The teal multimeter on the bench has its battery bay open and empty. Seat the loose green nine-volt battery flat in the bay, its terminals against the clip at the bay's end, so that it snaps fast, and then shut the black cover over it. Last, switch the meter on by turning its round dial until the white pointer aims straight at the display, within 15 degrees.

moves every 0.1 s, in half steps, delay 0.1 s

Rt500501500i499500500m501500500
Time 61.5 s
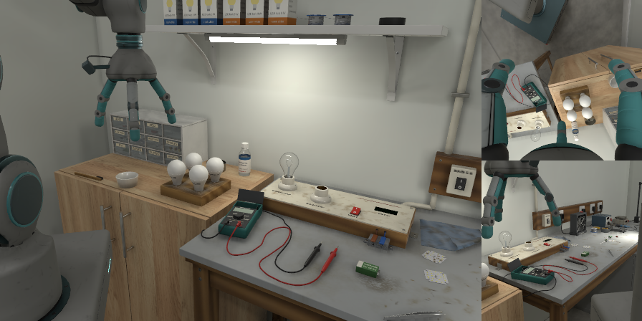C519 R434550477500600500475500597185t500394679i591553679m409553679e412461374

R512502496500498500500t500512500i490494500m510494500
R531506488500492500500
R555510479499486502500t500510499i491495499m509495499
R573514472499482502500t500507499i491495499m509495499
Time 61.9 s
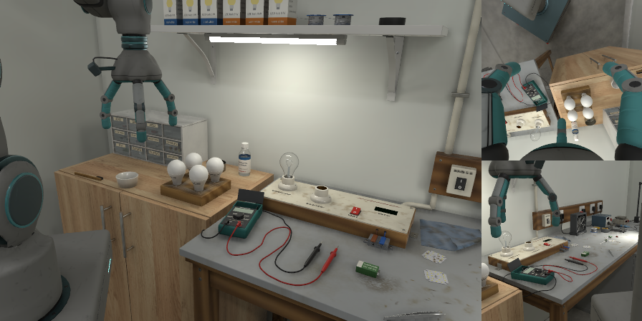C519 R441551475499600500469500595166t500407679i580546679m420546679e413461373

R587516469499478502500t500506500i490494500m510494500
R596518465499476502500t500506500i490494500m510494500
R600520463499474502500t500506500i489494500m511494500
R600520463497474501500t500507500i490494500m510494500
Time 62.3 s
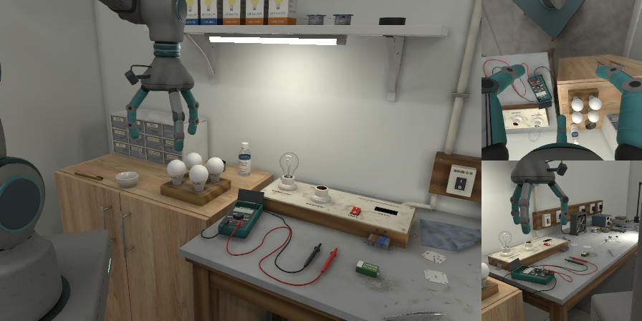C519 R459554468497600499455499589144t500415679i569540679m431540679e414461374

R598522461497476501500t500508500i490494500m510494500
R598524461497476501500t500509500i490494500m510494500
R599524464500474500500t500509500i490494500m510494500
R599524464500474500500t500509500i490494500m510494500
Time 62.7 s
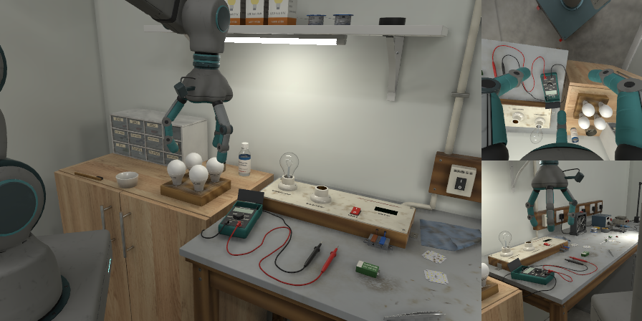C519 R481559460495600498438499579117t500425679i557533679m443533679e418462380

R600524463497476501500t500509500i490494500m510494500
R599526464497476501500t500510500i490494500m510494500
R599526464498474499500t500512500i490495500m510494500
R599528464498474499500t500512500i495498500m505498500
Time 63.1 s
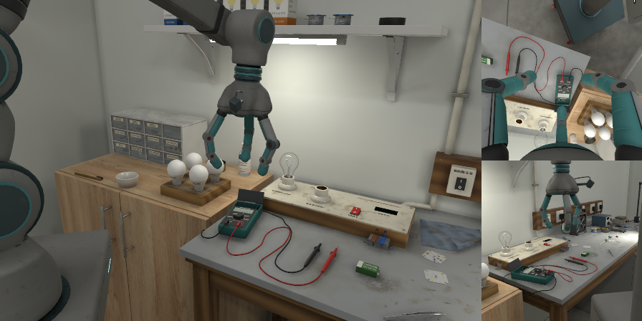C519 R505566450494600496422498563086t500440679i543525679m457525679e430466389

R599530464498474499500t500512500i496498500m504498500
R597532463497474501500t500503500i499499500m501499500
R596532465499476502500t500507498i488492496m512493496
R596534465500476500500t500505500i499499500m501500500
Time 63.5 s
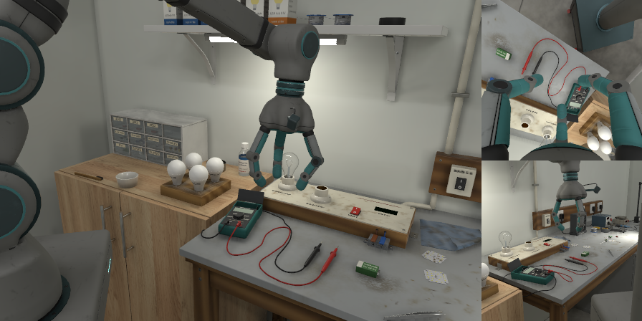C519 R527573442492599493412496547071t500450678i537521678m463521678e444472395

R596536465498474499500i502501501m498501501
R595540467497474501500t500502500i499500500m501500500
R592544467499474502500t500501500i502502500m497501500
R591548466500474500500
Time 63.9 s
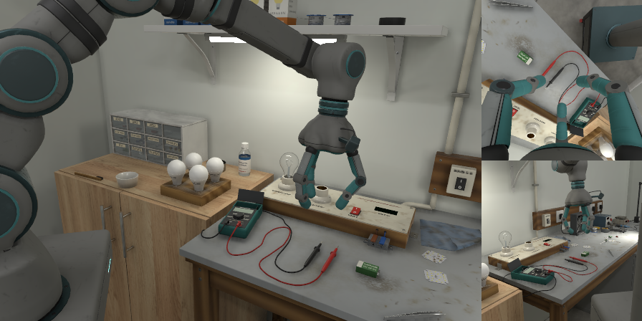C519 R545580435492599491405495530066t500455678i536521678m464521678e455479398

R587556469498476499500i503502501m497502501
R583562471498476499500
R571564475500476500500
R553562483500480500500
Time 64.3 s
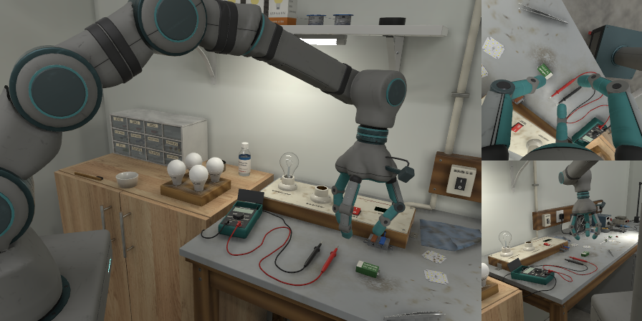C519 R564593428492599489401493512071t500455678i539523679m461523679e471492401

R531554491498486499500
R515540498499490497500
R507524500501492498500
R503514499
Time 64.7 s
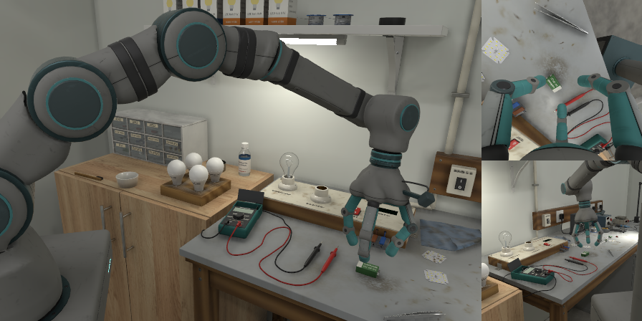C519 R570604426492599488400493501071t500455678i539523679m461523679e478501403

R502508501
hold
hold
hold
hold
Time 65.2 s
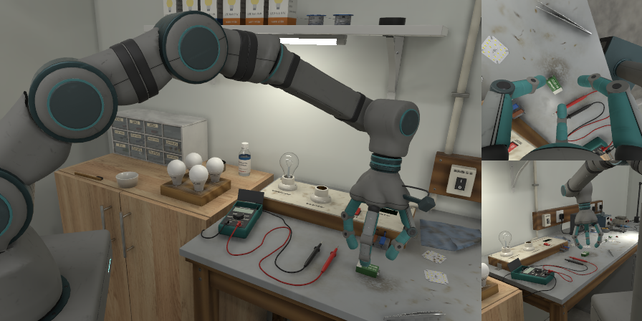C519 R571605426493599488400493500071t500455678i539523679m461523679e479502403

R497518501
R495536501
R496540500500502500500
R498532499
R498524499
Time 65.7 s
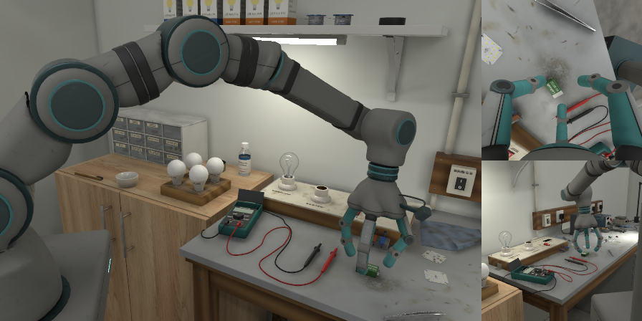C519 R570611426493599488400493501071t500455678i539523679m461523679e479503404

R500514500
hold
R500502500
R500500500
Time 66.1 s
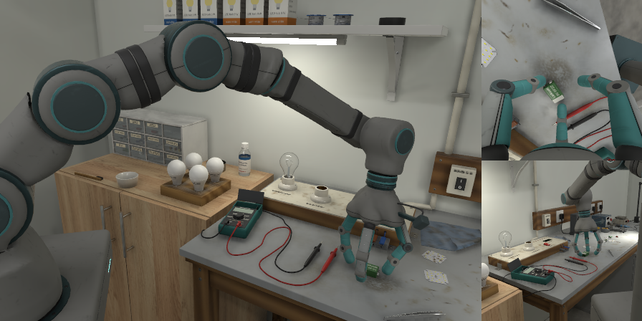C519 R570615426493599488400493501071t500455678i539523679m461523679e480505404

hold
hold
Rt500511500i490494500m510494500
hold
Rt500511500i490494500m510494500
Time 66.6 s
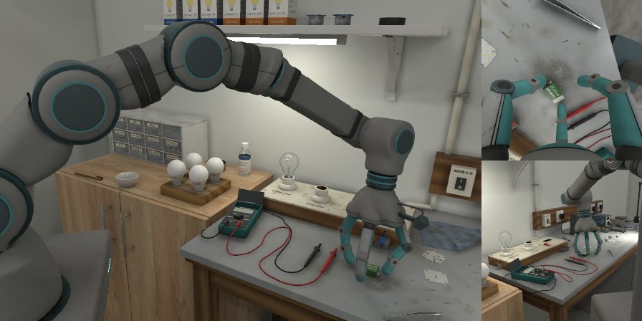C519 R570615426493599488400493501059t500461679i534520679m466520679e480505404

Rt500503499i496497498m504497498
Rt500504498i494496497m507495497
Rt500504497m507495496
Rt500507498i495497498m507494497
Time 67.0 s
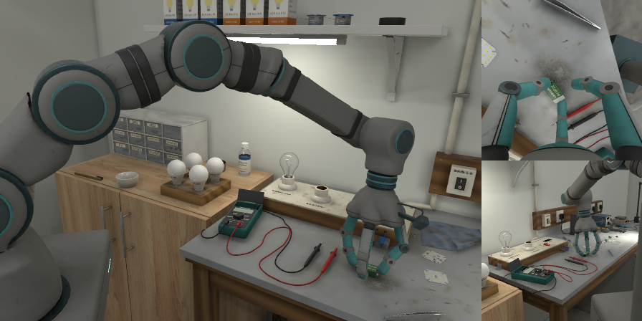C519 R570615426493599488400493501046t500465678i526515677m471518678e480505404

hold
R499488502m504493498
R495470504
R486452515
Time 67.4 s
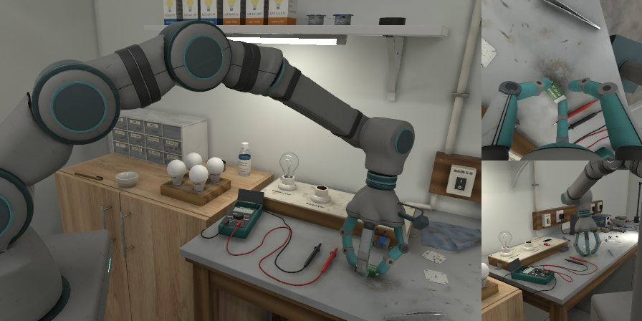C519 R570614426493599488400493501043t500466678i522513675m472519678e480504404

R472444530500498500500
R456442546500496500500
R443448559499494502500
R436458567499494502500
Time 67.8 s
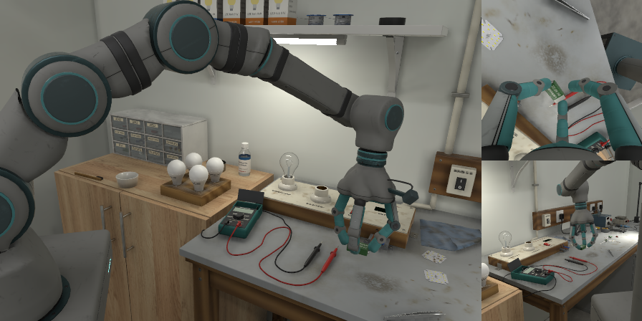C519 R564603432494599488400494500043t500466678i522513675m471519678e474497405

R434466570499494502500
R431474571499494502500
R431480571502494501500m504492497
R430484572502494501500
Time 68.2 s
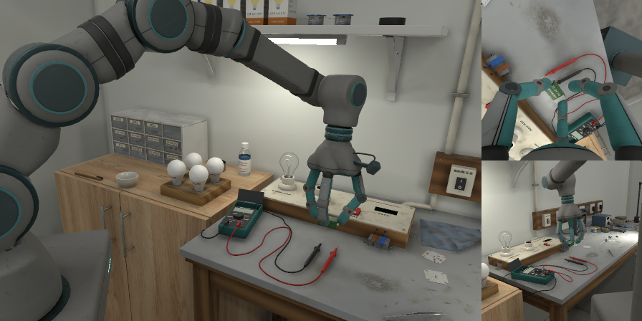C519 R549595448494599487400493495043t500466678i522513675m471519678e464490409

R430488572499494502500
R430492572499492502500
R429496574502492501500
R428498573502494501500
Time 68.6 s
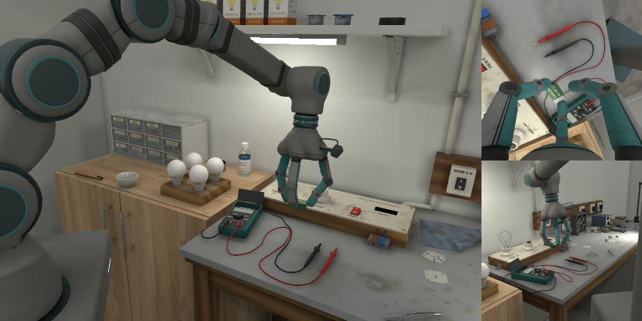C519 R534592464495599486401493490043t500466679i522513675m471518678e456487413

R429502571502494501500
R430506572502494501500
R432510573500494500500
R436516567500494500500
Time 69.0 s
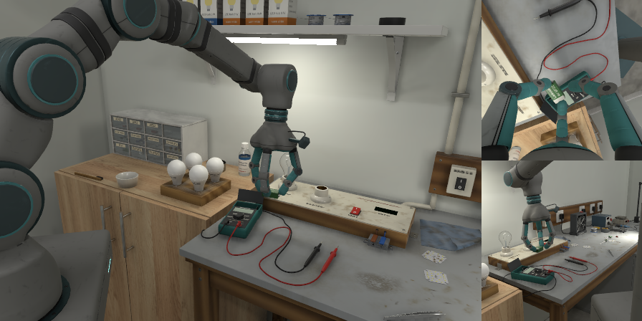C519 R518593480495599487401493485043t500466679i522513675m471518678e449487419

R446520554502494501500
R462520540502496501500
R476518528
R487518513502498501500
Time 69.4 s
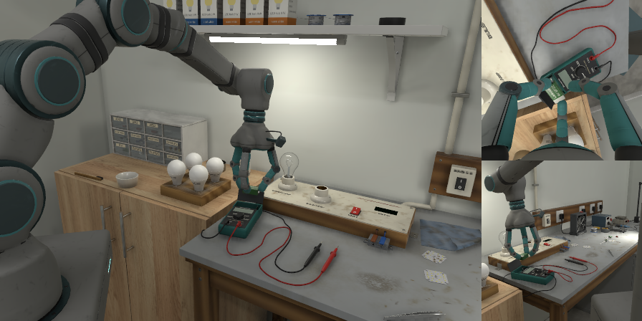C519 R506597493496599486402494481043t500466679i522513675m471518678e444490425

R494514506
hold
R500502500
hold
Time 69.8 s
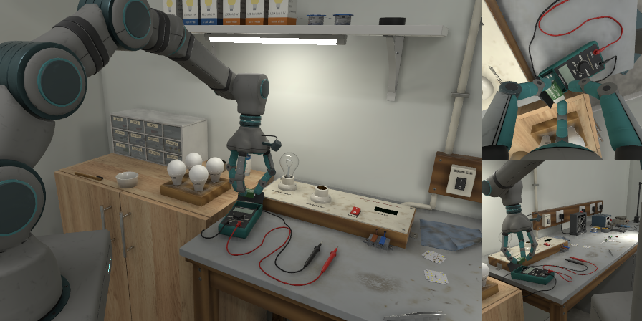C519 R504600495496599487402493480043t500466679i522513675m471518678e444491426

Rm504492498
hold
hold
R500516500
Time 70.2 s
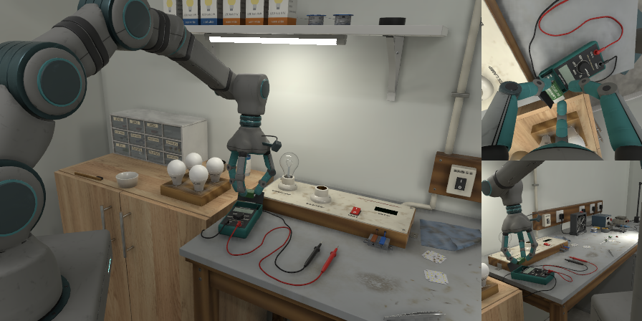C519 R504600495496599487402493480043t500466679i522513675m470518679e444491426

R499530502
R500534500499498502500
R500526500
R500522500
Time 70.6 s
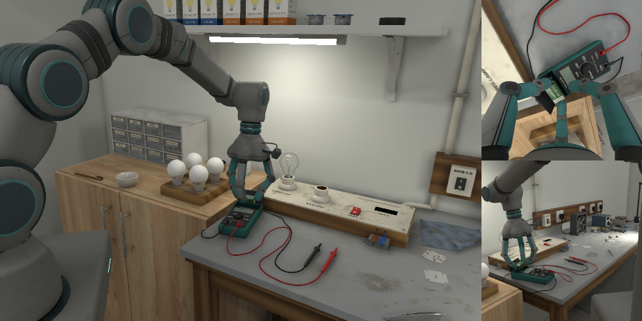C519 R504607495495599487403492479043t500466679i522513675m469517679e445494428

R500516500501500498500
R500514500
R500508500
hold
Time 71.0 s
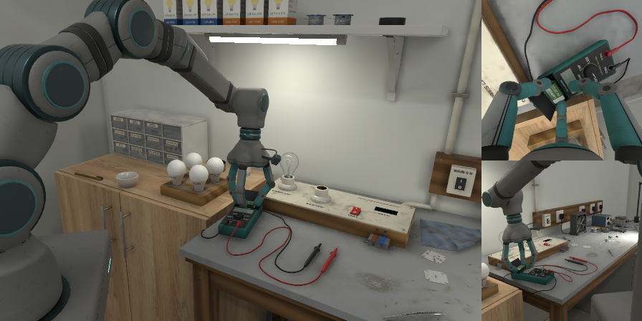C519 R504610495496599487402493479043t500466679i522513675m469517679e446495429

R500500500
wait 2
R500498500497500501500t500504498m505495498
R500498500496500502500t500501499m502498499
R499496502496500502500t500499500i501501500m499500500
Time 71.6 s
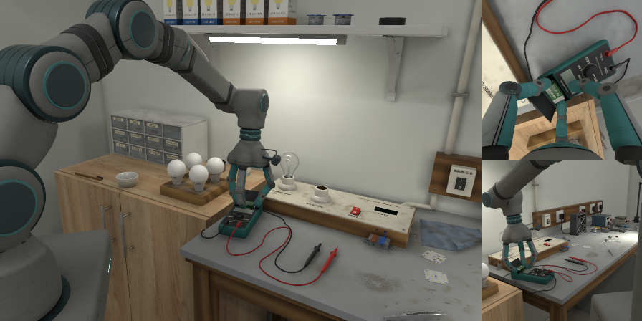C519 R504610495495599485403492479044t500466678i522513675m470518679e446496429

R500494500495500501500t500497500i503502500m497501500
R505492496496500502500t500495500i505503500m495502500
R508492491496500507500t500487500i515509502m489506500
R511494493495498511500t500489500i515509503m491505500
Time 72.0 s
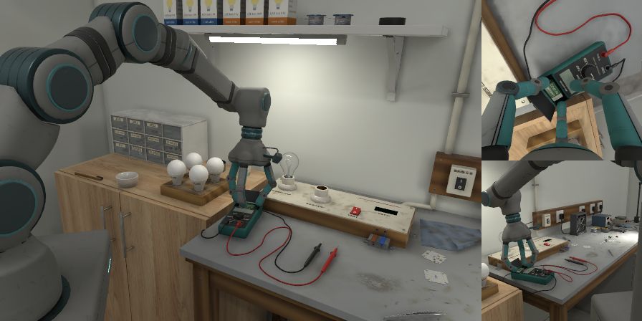C519 R505608494493598483403490479053t500461678i526515675m466519679e447497430

R511498493494496513500i512507503
R511504493493500515500t500499500
R505508496493506515500i503502501
R502506497497506510500i502501500
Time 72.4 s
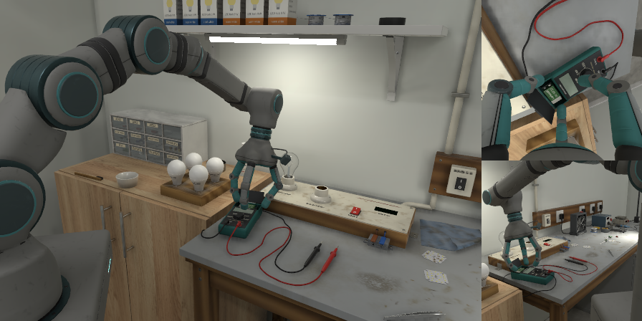C519 R507609493484596478404479480076t500452679i540523679m458524679e451502432

hold
hold
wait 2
R503502507
R504504512
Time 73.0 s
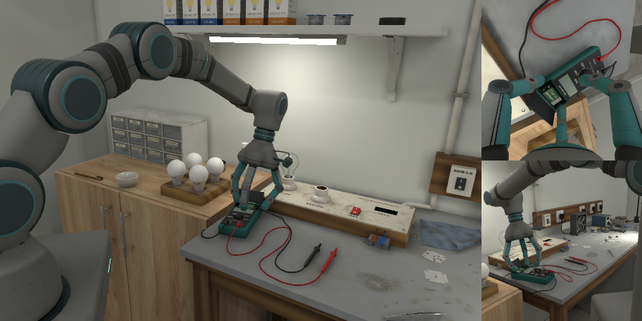C519 R507609492480596478405476482077t500452679i542524679m458524679e453505434

R505506508
R504506500
R507504497
R507502497
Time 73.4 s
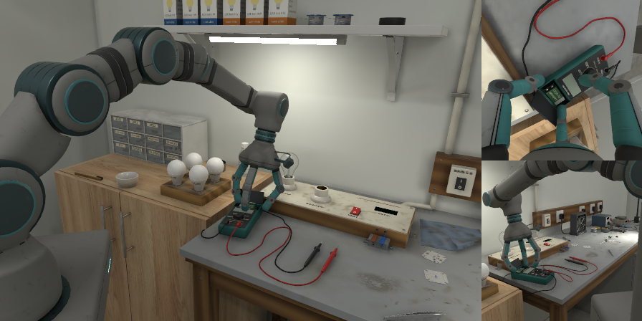C519 R508610494480596478405476482077t500452679i542524679m458525679e454507434

R507502497m501499500
R505502496
R505500496
Rm500498499
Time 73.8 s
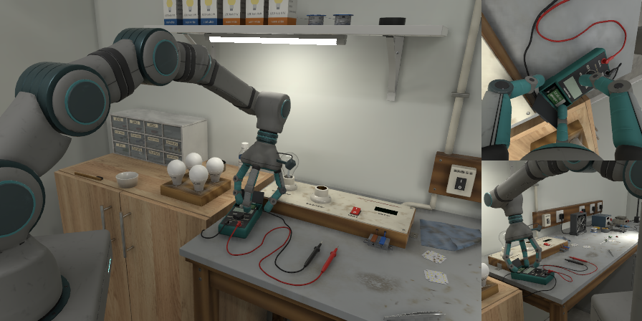C519 R509611493480596478405476481077t500452679i542524679m459525679e455507434

R503500499m500497499
R503498499
R497492501m501496499
R492484502
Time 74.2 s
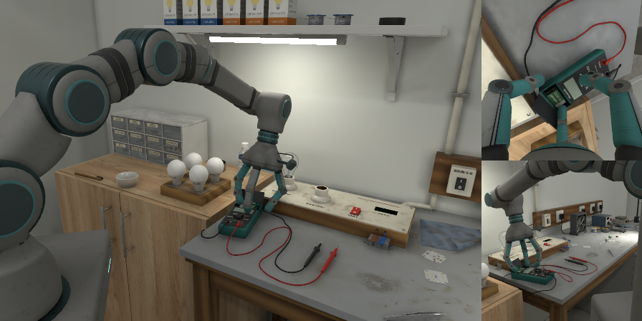C519 R509610493480596478405476482077t500452679i542524679m457525679e455507434

R486478503
R482474506m500501500
R471484508
R467498508m500501501
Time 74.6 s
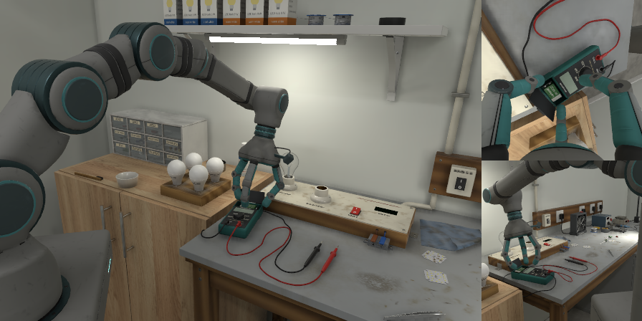C519 R507606494481596478405476482076t500452679i542524679m458523678e453504433

R477510507m500501501
R488514504
R493510500
R493504500
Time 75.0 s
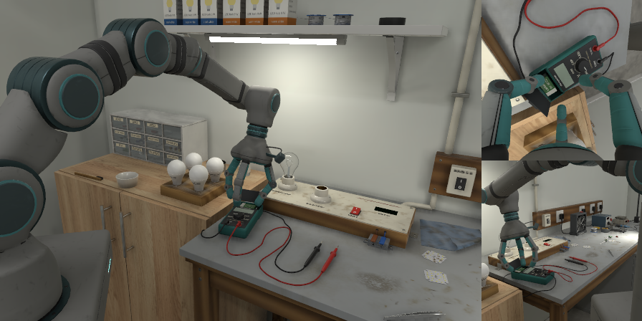C519 R501607495481596478405476482077t500452679i542524679m458524679e450503434

R493500500
R493498500
R499490497
R509484496
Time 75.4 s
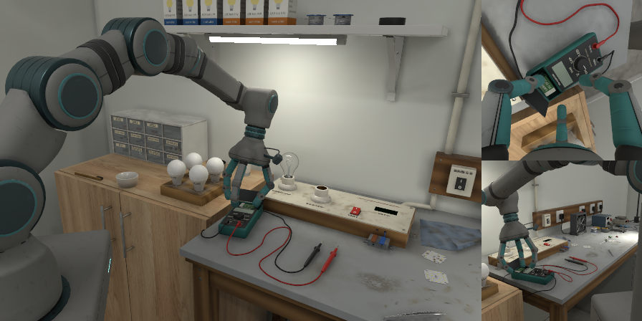C519 R500608495480596478405476482077t500452679i542524679m458524679e450502434

R525488497
R537502497
R530514490
R516520486
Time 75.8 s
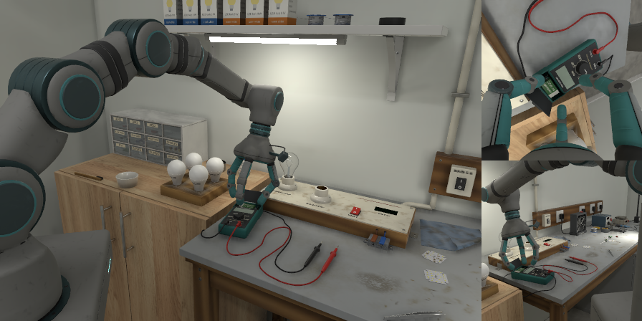C519 R505606494480596478405476482077t500452679i542524679m458524679e452504434

R506514490
hold
hold
hold
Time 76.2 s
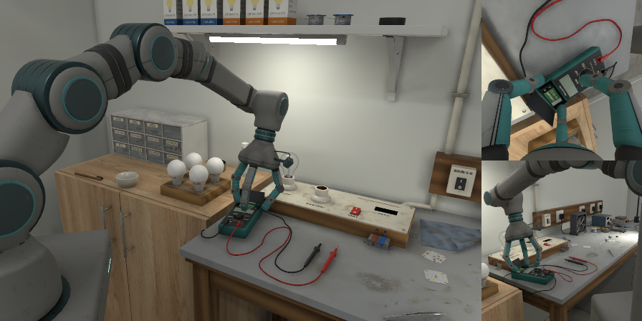C519 R507609492480595478405476482077t500452679i542524679m458524679e453505433

hold
R501502505501504503500
R504504509499506506500
R504506505499504506500
R503506502501502503500
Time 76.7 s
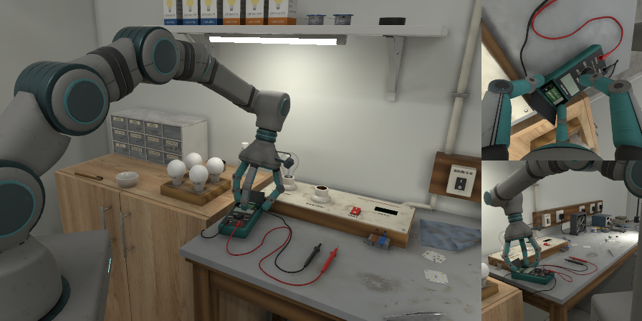C519 R507610493478595478405474484077t500452679i542524679m458524679e455507434

R505504499
hold
R506502494
R505502491m499498500
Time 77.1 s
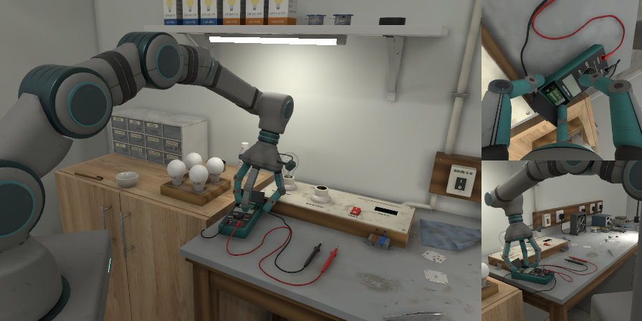C519 R508611494476595478405473485077t500452679i542524679m459526679e456509435

R504500493
R504500498
R504500498m500499499
R503498499
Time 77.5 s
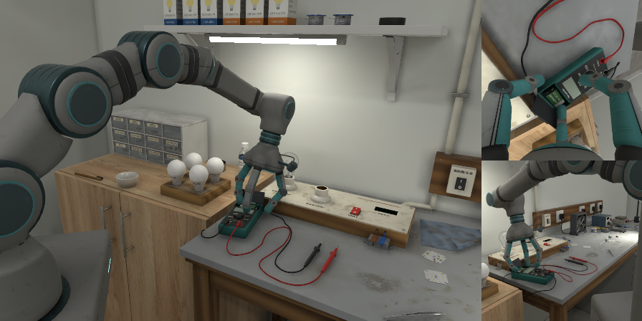C519 R509611492476595478405473485077t500452679i542524679m458525679e456508434

R497490501500500496500m501497499
R491482504501500491500
R486476508m502498500
R481476507m501500500
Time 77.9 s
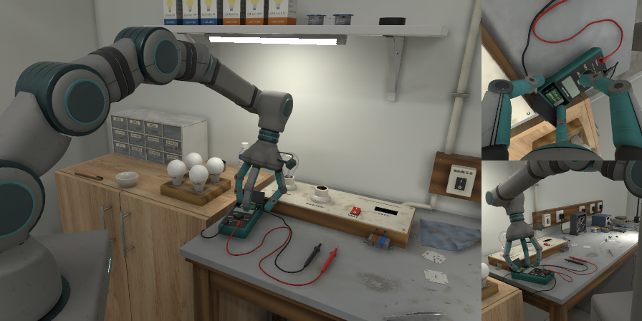C519 R508609493479596479404476485077t500452679i542524679m458523678e454506433

R473486509m500501500
R468498511
R475508506
R487514502
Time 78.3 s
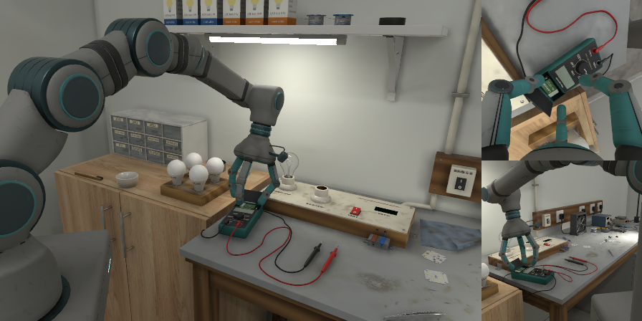C519 R503606495480596479404477485076t500452679i542524679m458523678e451503433

R493510503
R493502503
R492500502
R493498500
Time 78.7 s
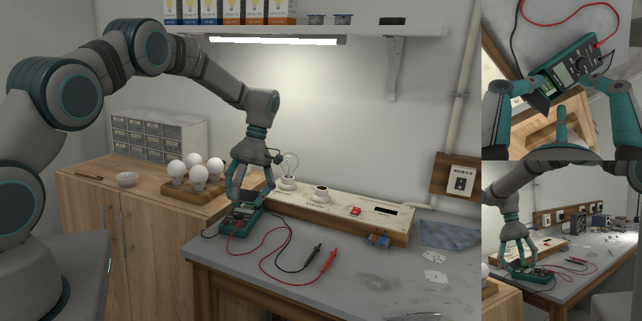C519 R501608495480596479404477485076t500452679i542524679m458524678e450503434

R500484500
R507468500
R513462506
R514464511
